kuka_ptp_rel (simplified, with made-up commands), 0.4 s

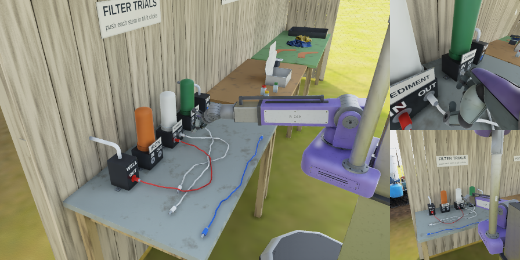R joints -19 82 89 -37 -49 100, 743 157 66, 41 29 -86, 58 -81 0, 16, tips 17 24 104, 17 73 105, 6 36 84, -9 32 78, -18 32 70. Torso joints 674. Base. Camera -135 1237 837, 55 -68 -48, -78 -62 -1

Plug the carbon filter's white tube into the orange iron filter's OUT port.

PTP_REL {A1 -6.94, A2 0.20, A3 -24.5, A4 4.00, A5 3.18, A6 -7.01}
GRIP(16.2)
SET_index({index_x 0.5, index_y -1.1, index_z 0.0})
SET_middle({middle_x -0.1, middle_y 0.1, middle_z 1.1})
